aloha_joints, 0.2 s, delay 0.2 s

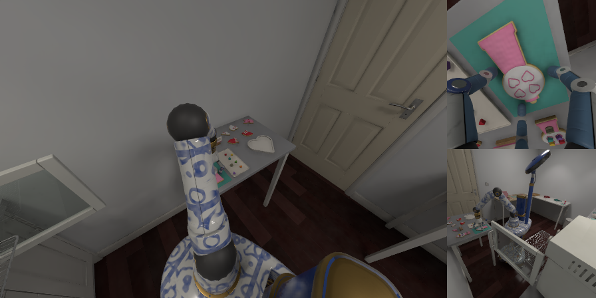R joints 38 30 -18 109 13 43 -74, 331 -349 18, 0 -1 -100, 98 18 0, 93, tips 0 -53 147, 49 28 147, -45 27 147. Torso joints 496. Base. Head -58 43. Camera -16 80 677, 39 -63 -68, -85 -53 0
[0.660, 0.524, -0.313, 1.898, 0.228, 0.745, -1.287, 0.65, 0.000, -0.053, 0.147, 0.049, 0.028, 0.147, -0.045, 0.027, 0.147, 0.496, 0.000, 0.000, 0.000, -1.014, 0.743]

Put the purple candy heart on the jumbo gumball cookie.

[0.649, 0.468, -0.336, 1.871, 0.202, 0.828, -1.257, 0.65, 0.000, -0.054, 0.147, 0.048, 0.027, 0.147, -0.047, 0.028, 0.146, 0.496, 0.000, 0.000, 0.000, -1.013, 0.743]
